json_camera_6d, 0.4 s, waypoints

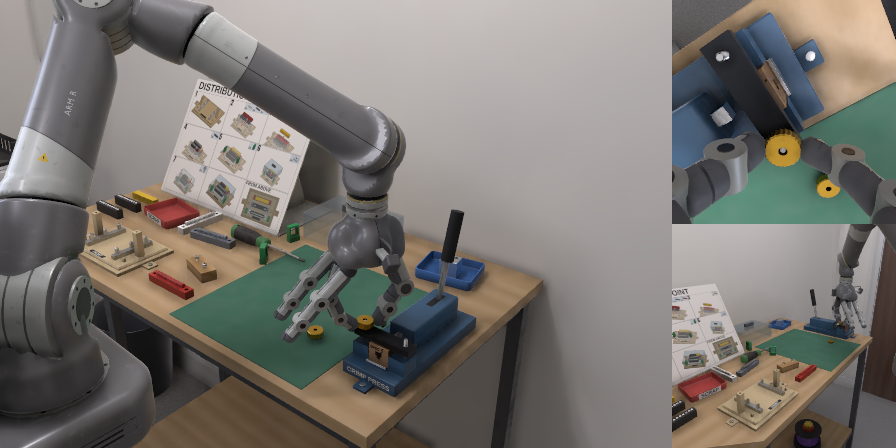R 44 142 1010, 0 91 42, -96 12 -26, 22, tips 0 -25 175, 30 123 158, 0 21 176, -30 122 159. Camera 637, 0 -91 -42
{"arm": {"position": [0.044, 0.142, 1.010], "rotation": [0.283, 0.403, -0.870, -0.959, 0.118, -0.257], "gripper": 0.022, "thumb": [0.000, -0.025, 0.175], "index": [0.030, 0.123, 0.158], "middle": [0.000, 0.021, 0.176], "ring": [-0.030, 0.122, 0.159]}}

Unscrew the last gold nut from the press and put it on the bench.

{"arm": {"position": [0.045, 0.142, 1.010], "rotation": [0.483, 0.368, -0.794, -0.876, 0.203, -0.438], "gripper": 0.005, "thumb": [0.000, 0.009, 0.158], "index": [0.030, 0.117, 0.163], "middle": [0.000, -0.027, 0.146], "ring": [-0.030, 0.117, 0.163]}}
